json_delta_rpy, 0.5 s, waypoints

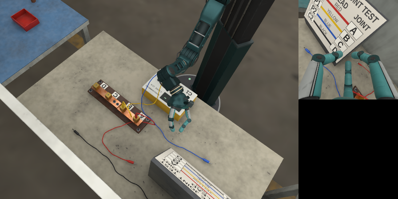R 482 451 245, 41 76 -50, 87 -49 -4, 25, tips 0 -25 152, 16 9 152, -16 9 152. Base. Camera 758 739 1228, -20 -42 -89, -93 36 4

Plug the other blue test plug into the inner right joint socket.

{"arm": {"rotation": {"roll": -0.1, "pitch": 0.0, "yaw": 0.0}, "grip": 0.16, "thumb": {"thumb_x": 0.0, "thumb_y": 0.2, "thumb_z": 0.3}, "index": {"index_x": 0.1, "index_y": -0.4, "index_z": 0.0}, "middle": {"middle_x": 0.6, "middle_y": -0.6, "middle_z": -0.4}}, "base": {"forward": 82.1, "left": 11.4, "turn_left": 16.3}}
